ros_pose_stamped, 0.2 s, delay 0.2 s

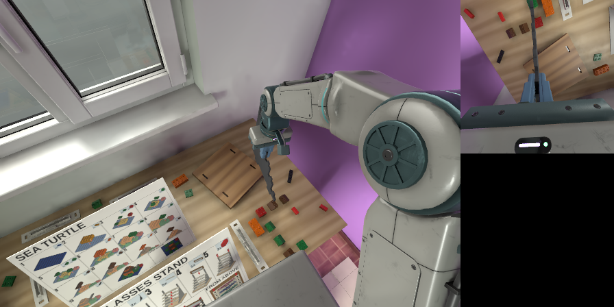R 223 502 282, -2 0 -100, -98 19 2, 6. Base. Head 63 57. Camera -45 213 870, 24 48 -84, 89 -45 0
pose: {position: {x: 0.2231, y: 0.5018, z: 0.2818}, orientation: {x: 0.638, y: -0.770, z: -0.005, w: 0.007}}
gripper: {position: 0.0056}
base: {forward: 0.0000, left: 0.0000, turn_left: 0.000}
head: {pan: 1.107, tilt: 0.999}

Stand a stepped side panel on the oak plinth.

pose: {position: {x: 0.1549, y: 0.5481, z: 0.2282}, orientation: {x: 0.722, y: -0.692, z: -0.010, w: 0.008}}
gripper: {position: 0.0000}
base: {forward: -0.0001, left: 0.0000, turn_left: 0.000}
